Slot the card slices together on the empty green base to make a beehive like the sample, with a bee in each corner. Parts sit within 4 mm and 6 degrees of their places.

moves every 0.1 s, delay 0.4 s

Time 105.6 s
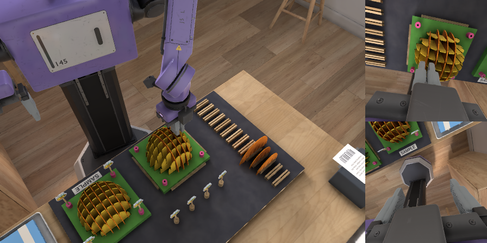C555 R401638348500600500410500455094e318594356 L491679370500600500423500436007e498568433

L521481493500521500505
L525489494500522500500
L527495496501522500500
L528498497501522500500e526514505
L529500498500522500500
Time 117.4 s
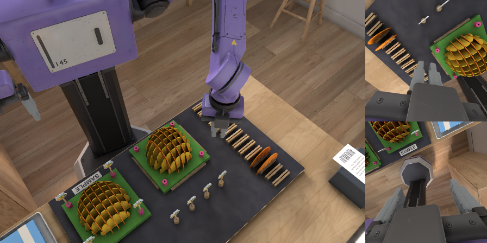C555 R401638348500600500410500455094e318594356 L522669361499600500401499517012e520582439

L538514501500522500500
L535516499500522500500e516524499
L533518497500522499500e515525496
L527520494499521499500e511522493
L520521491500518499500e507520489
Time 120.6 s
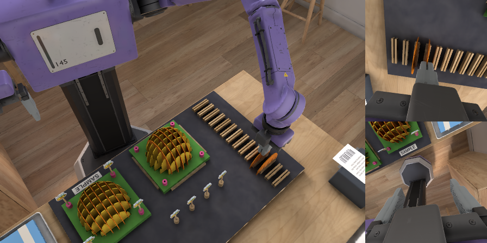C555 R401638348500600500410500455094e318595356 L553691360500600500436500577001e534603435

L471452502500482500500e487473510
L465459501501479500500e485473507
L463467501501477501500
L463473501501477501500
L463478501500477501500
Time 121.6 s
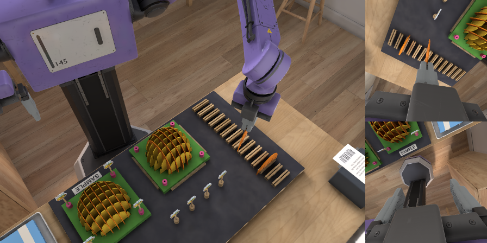C555 R401638348500600500410500455094e319594356 L534659361500600500409500542001e522582442

L467496504501477500500
L468498505500477500500e480486500
L469499505500477500500
L470500506500477501500
L472501508500477501500
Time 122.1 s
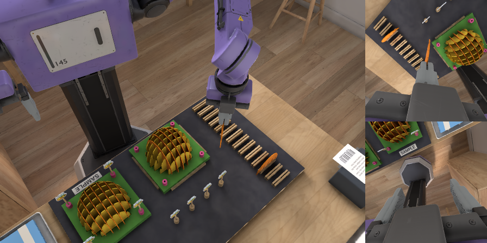C555 R401638348500600500410500455094e319594356 L518654362500600500400500508001e512573442

L474502510500477501500
L477505512500478500500
L480507514500478500500
L483512516500478500500
L485516517500478501500
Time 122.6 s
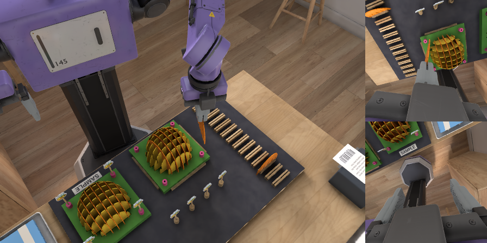C555 R401638348500600500410500455094e319594356 L505654364500600500404500473001e502567443

L488522515500482501500
L492528510500488500500
L496530506500494500500e500503488
L498526502e503505488
L499516500
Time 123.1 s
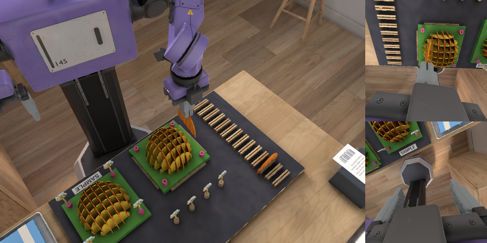C555 R401638348500600500410500455094e318594356 L496659371500600500418500442001e494563444

L500508500500500500500
hold
L500500501
hold
hold
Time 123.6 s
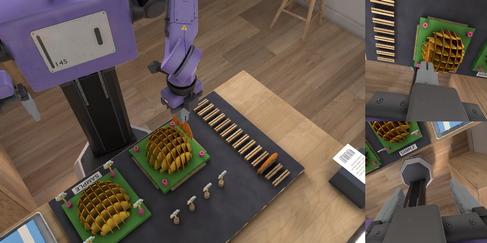C555 R401638347500600500410500455094e318594356 L495669373500600500423500436001e494565441

L500502500
L500505500
L500509500501500500500
L500512500
L500515500
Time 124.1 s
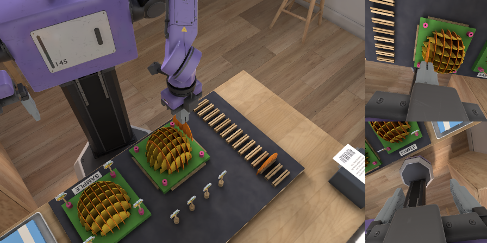C555 R401638348500600500410500455094e318594356 L495670373500600500423500436001e494565440

L500517500
L500519500
L500518500
L500515501
L500511500
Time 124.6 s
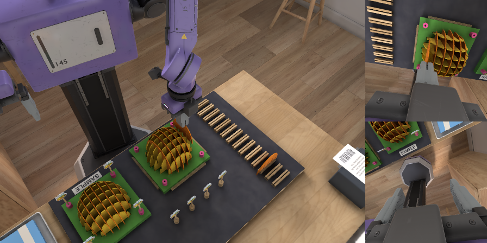C555 R401638348500600500410500455094e318594356 L495675373500600501423501436001e494566436

hold
L500503500
hold
hold
hold
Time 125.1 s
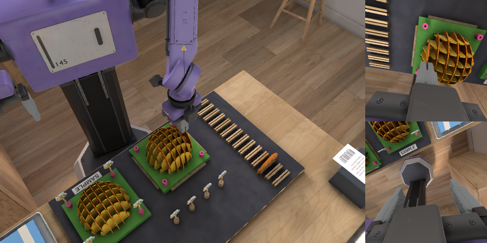C555 R401638348500600500410500455094e318594356 L495681373500600501423500436001e494567433

L500500500500500500510
L500499500500500500507
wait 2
L500496500
L500490500
L503482497500503500500
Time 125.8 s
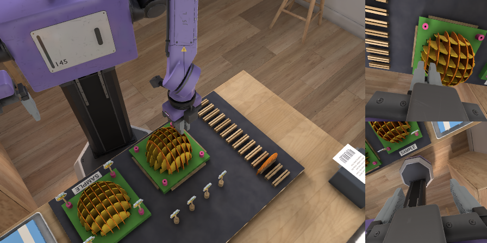C555 R401638348500600500410500455094e318594356 L495682373500600501423500436007e494568432

L507477492500509500500
L512478487500515500500
L516484484500519500500
L520491483500521500505e523510498
L524496484500522500500e526513497
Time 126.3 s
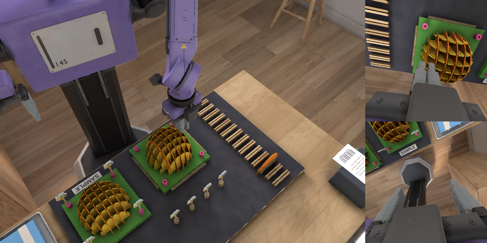C555 R401638348500600500410500455094e318594356 L495678372500600501422501437007e495567435

L527499487500522500500
L530500490500522500500
L532500492499522500500
L534500493499523500500
L535500494500523499500
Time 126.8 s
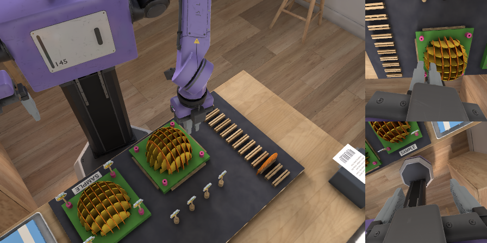C555 R401638347500600500410500455094e318594356 L503672365500600501407500463012e504571435

L536500494500522499500
L536501495500522500500
L537502496500522500500
L537504496500522500500
L538506496500522499500e521522502
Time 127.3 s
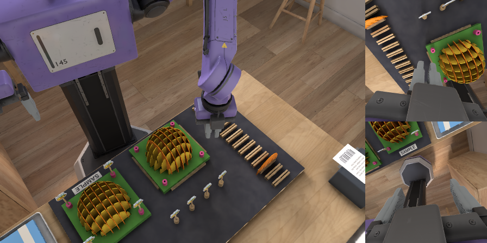C555 R401638348500600500410500455094e318594356 L516672362500600500400500494012e513576436

L538507496500522500500
L538508496500522500500
L537509496499522500500
L536511496499523500500
L534513495499523499500
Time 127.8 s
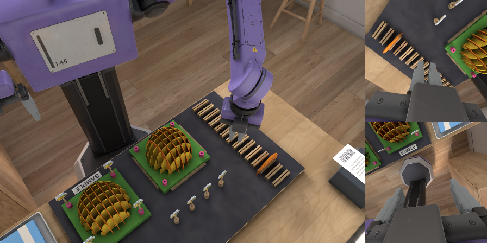C555 R401638348500600500410500455094e318595356 L534674360500600500405500530012e524587437

L533515493500522499500
L528516491500520499500
L521517489500518500500
L513517490500513500500
L507516493499508500500
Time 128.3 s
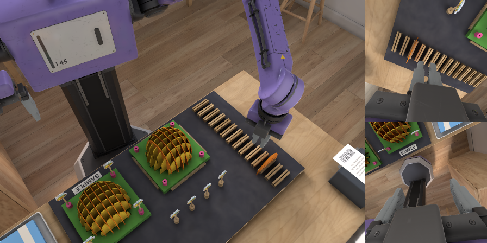C555 R401638348500600500410500455094e318595356 L549678359499600500419500558012e530595435

L502512497
hold
hold
hold
hold
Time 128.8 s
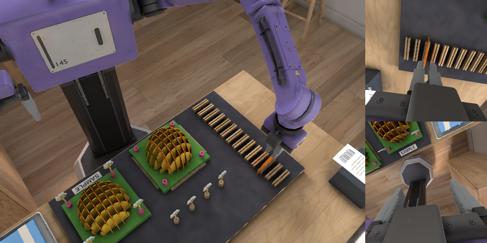C555 R401638347500600500410500455094e318595356 L558686355499600500436500577012e532604430

L500505501
L500509501
L500513501501500499500
L500511501
L500508500
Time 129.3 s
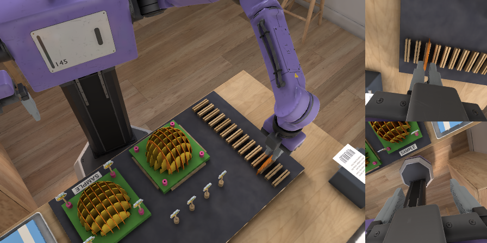C555 R401638348500600500410500455094e318595356 L558687355500600500436500577012e532604430

L500505500
hold
hold
hold
L500500500500500500488
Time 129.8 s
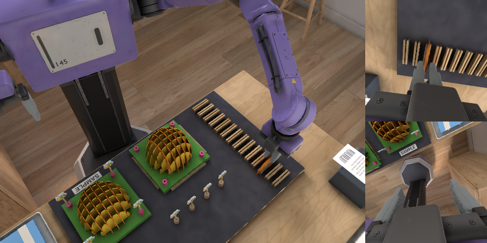C555 R401638348500600500410500455094e318595356 L558691355501600500436500577012e532605428

hold
hold
hold
L500496500
L500489500
L499474501500499500500
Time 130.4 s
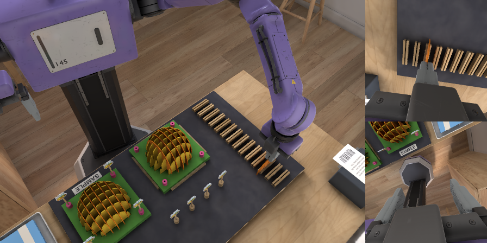C555 R401638348500600500410500455094e318595356 L558691355501600500436500577001e532605428

L498458502500498500500e498484512
L491446503500494500500
L481443504500487500500
L468448502500482501500
L458456499500478501500
L451465496500477500500
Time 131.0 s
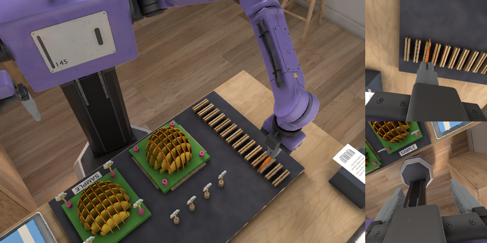C555 R401638347500600500410500455094e319594356 L557682355501600500435500576001e531600432

L449473495500476500500
L448479494501476500500e476476497
L447484493501476501500
L447489493500476501500
L447493493500477501500
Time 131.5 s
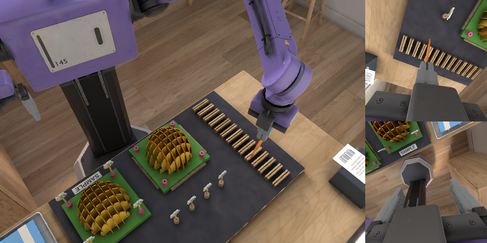C555 R401638348500600500410500455094e318594356 L544662355500600500418501557001e525589435

L448496494500477500500
L448498494500477500500
L449500494500476500500
L450500495500476501500e471487491
L451500496500477501500e472489492
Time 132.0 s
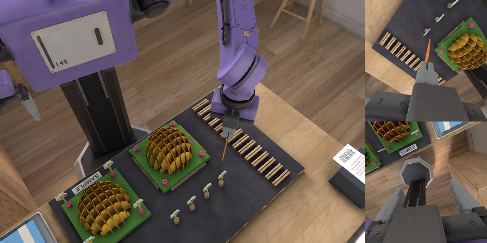C555 R401638348500600500410500455094e319594356 L521656352500600500403500524001e514578433

L453500497500477501500
L455500499500477500500
L457500501500476500500
L461500504499477500500
L466501509499477501500
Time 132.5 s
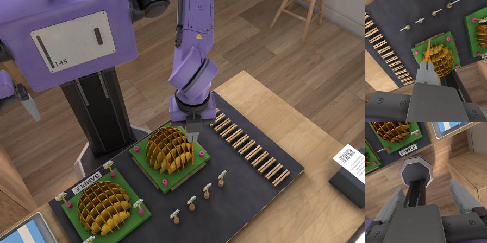C555 R401638348500600500410500455094e319594356 L499655350501600500401501488001e500572428

L473505512500478501500
L480512515500479501500
L486521514500484500500
L492531509500490500500
L496534505
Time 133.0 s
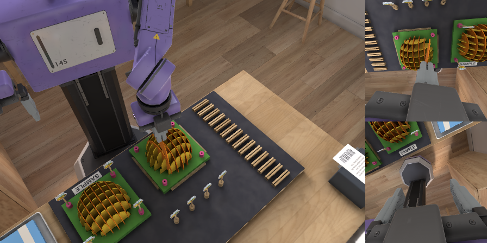C555 R401638347500600500410500455094e319594356 L480655350501600500411501455001e486567427

L499529502
L501518500
L501508500
hold
hold
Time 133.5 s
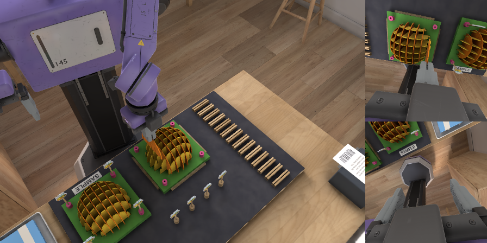C555 R401638348500600500410500455094e318594356 L474665355501600500423501436001e479566426

L500500500500499500500
L500500500
hold
hold
L499502501
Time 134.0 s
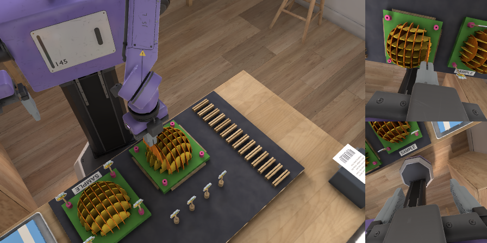C555 R401638348500600500410500455094e318594356 L474670355500600500423500436001e479567424

L499505501
L499509501
L500512500
L500515500
L500517500
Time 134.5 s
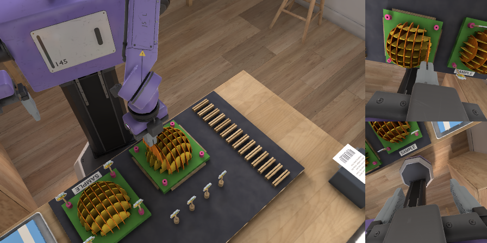C555 R401638348500600500410500455094e318594356 L474670355500600500424500435001e479567424

L500518500
L500518500
L500515500
L500511500
L500507500
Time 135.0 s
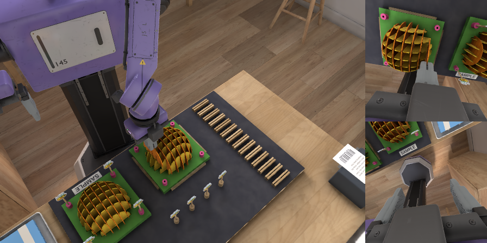C555 R401638348500600500410500455094e318594356 L474677355500600500424500435001e479569421

hold
hold
hold
L500499500500500500510
L500499500500500500507
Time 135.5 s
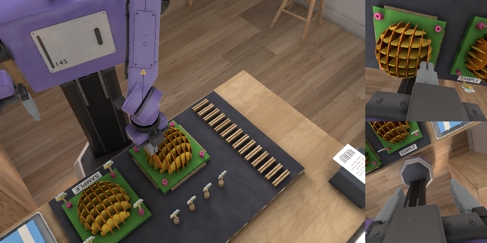C555 R401638348500600500410500455094e318594356 L474682355500600500424500436001e479571418

L501498500
L501493500e504498504
L501486500500501500500
L504478497500506500500
L508475494500511500500
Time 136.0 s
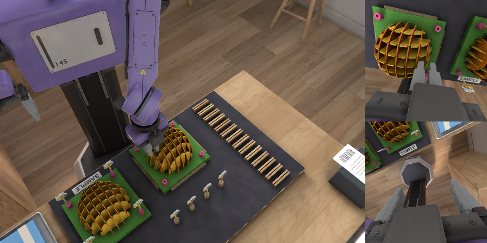C555 R401638348500600500410500455094e318594356 L474682355500600500424500436011e479571418

L514479492500516500500
L519486492500520500513
L523493492500522500500
L525497492500523500500
L525500493500522499500
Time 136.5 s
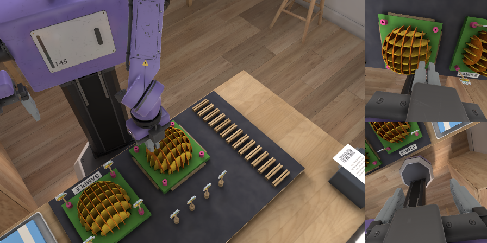C555 R401638348500600500410500455094e318594356 L476674354500600500419500442007e481569421

L525500493500522499500
L526500494500522500500
L526500494501523500500
L526500494501523500500
L526501494501522500500
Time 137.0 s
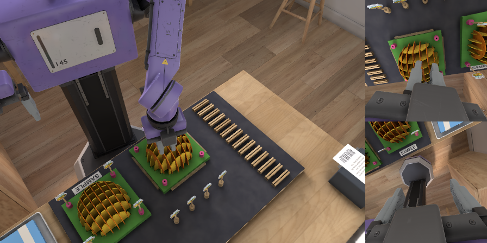C555 R401638348500600500410500455094e318594356 L487671350501600500403501475020e492572422

L526500494501522500500
L526500494501522500500e523514499
L526500495501522500500e522514499
L526500495501522499500e520514499
L526500494501523499500
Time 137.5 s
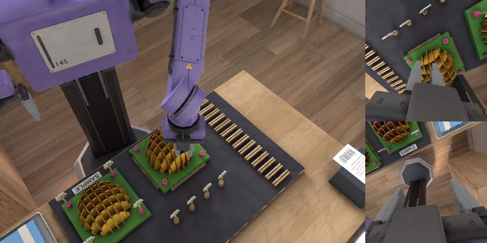C555 R401638348500600500410500455094e318594356 L498672348500600501400500509020e503577421

L525500493501523499500
L525500493501522500500
L524502493501522500500
L524506493500522500500
L522511492500522499500
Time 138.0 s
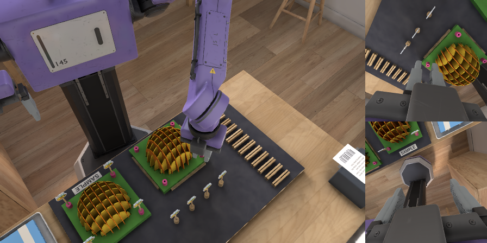C555 R401638348500600500410500455094e318594356 L510671345501600503410500543020e511583421

L518517491499519500500
L513521491500516500500
L508521493500511500500
L504517496
L501510498
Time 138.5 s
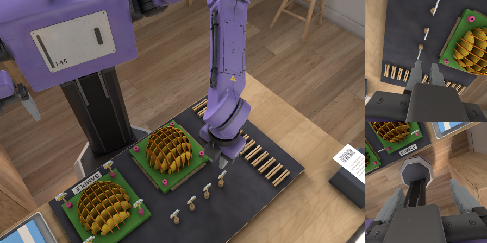C555 R401638348500600500410500455094e318594356 L520675342502600503428500570020e517590419

hold
hold
hold
hold
L501507500
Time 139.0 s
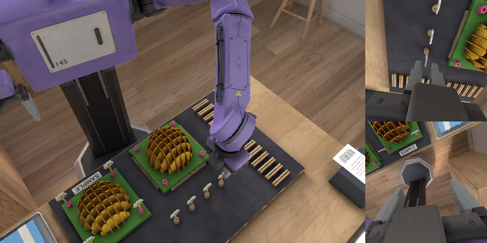C555 R401638348500600500410500455094e318594356 L522681340503600503436500576020e518595416

L501514500500501500500
L501519500
L500517500
L500513500
L500508501
L500504501
